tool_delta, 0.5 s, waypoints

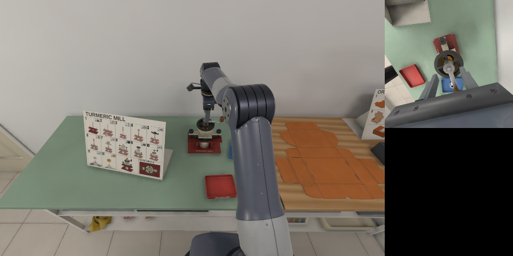R 71 537 619, 0 100 0, 1 0 100, 54. Base. Camera 781, 0 71 70, 100 0 0

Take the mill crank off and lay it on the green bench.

R500499551500501499500 B500500500
